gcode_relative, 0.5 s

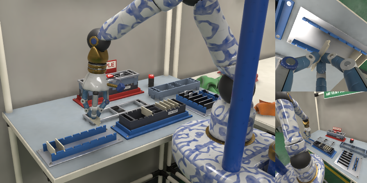R 360 346 107, 1 10 -99, 0 99 10, 2, tips 0 -12 147, 6 4 147, -8 5 147. Base. Camera -478 807 563, 74 -57 -37, -60 -80 2

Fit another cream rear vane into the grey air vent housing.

G91 G1 X-1.0 Y-114.7 Z8.1 A6.5 B0.2 C0.0 S0.0
